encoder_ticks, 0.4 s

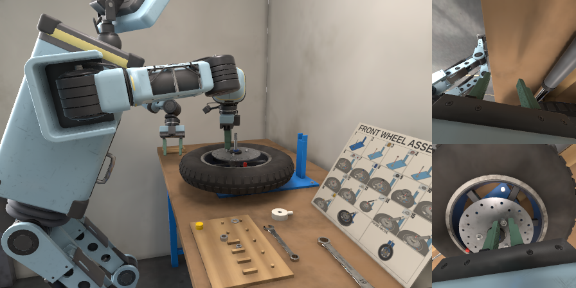R joints 122 -7 -104 70 101 -78 98, 496 98 155, 0 0 -100, 41 91 0, 20. L joints 88 90 -88 123 100 -61 -76, 317 359 70, -9 -40 -91, 98 -19 -1, 57. Torso joints 418. Base. Camera 158 -994 449, 25 94 -25, 97 -26 -2
3433,1973,862,2841,3202,1157,3166,20,3048,3071,1049,3448,3191,1350,1185,57,418,0,0,2048

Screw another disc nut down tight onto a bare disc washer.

3416,1974,883,2838,3178,1136,2597,20,3047,3070,1048,3448,3190,1351,1185,57,419,0,0,2048
